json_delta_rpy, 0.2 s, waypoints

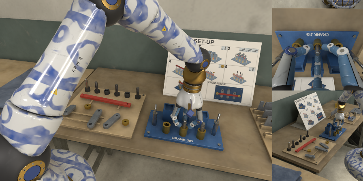R 440 -320 60, 0 1 -100, 49 87 0, 26, tips 0 -21 146, 18 11 146, -18 10 146. Base. Camera -106 -269 537, 81 20 -54, 24 -97 0

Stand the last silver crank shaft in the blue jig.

{"arm": {"position": {"x": 0.1, "y": 0.0, "z": 6.8}, "grip": 0.27, "thumb": {"thumb_x": 0.0, "thumb_y": -8.0, "thumb_z": 0.0}, "index": {"index_x": 7.0, "index_y": 4.0, "index_z": 0.0}, "middle": {"middle_x": -8.0, "middle_y": 4.0, "middle_z": 0.0}}, "base": {"forward": -0.1, "left": 0.2, "turn_left": 0.0}}
